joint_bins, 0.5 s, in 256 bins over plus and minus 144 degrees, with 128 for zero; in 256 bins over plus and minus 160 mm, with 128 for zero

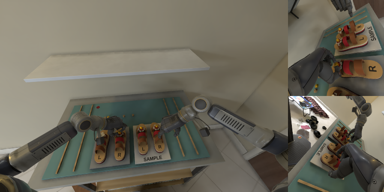R joints 51 71 -90 99 101 -71 -56, 399 -100 139, 0 0 -100, -17 99 0, 43, tips 15 7 125, 15 87 125, 7 43 74, -10 40 66, -22 39 59. L joints 73 61 -102 108 71 -49 -17, 432 160 86, 4 -6 -100, -62 78 -7, 3, tips 20 -33 106, 18 -59 108, 7 -44 68, -9 -40 60, -21 -39 54. Torso joints 602. Base. Camera 116 4 669, 73 4 -68, 5 -100 0

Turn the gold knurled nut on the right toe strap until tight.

128 128 128 128 128 128 128 113 128 128 128 128 128 128 128 128 128 128 128 128 128 128 128 122 130 132 120 146 121 102 0 128 128 128 128 128 128 128 128 126 127 127 127 128 127 126 128 128 128 128
